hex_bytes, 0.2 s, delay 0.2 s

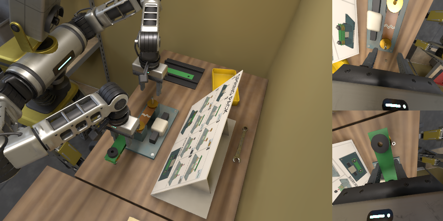R -123 686 432, 0 100 1, -92 0 40, 35. L -41 667 642, 0 100 0, -92 0 40, 54. Base. Camera 823, 2 78 63, 100 -2 0

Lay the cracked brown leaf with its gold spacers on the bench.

9F78078F9800800800C528C67E485C80080080081B800800800
